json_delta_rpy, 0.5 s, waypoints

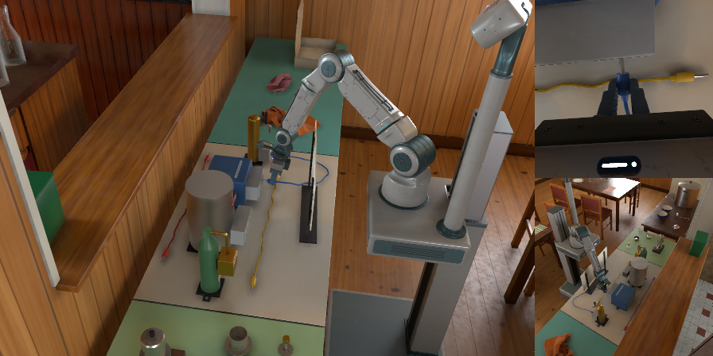R 530 -235 811, 20 -1 -98, 0 -100 1, 16. Base. Camera 332 1399 2045, 11 -80 -60, -99 -15 3

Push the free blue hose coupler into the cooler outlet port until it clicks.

{"arm": {"position": {"x": 21.5, "y": 0.3, "z": 0.3}, "rotation": {"roll": 0.1, "pitch": 0.0, "yaw": 0.2}, "grip": 0.00}, "base": {"forward": -0.1, "left": 0.0, "turn_left": 0.0}}
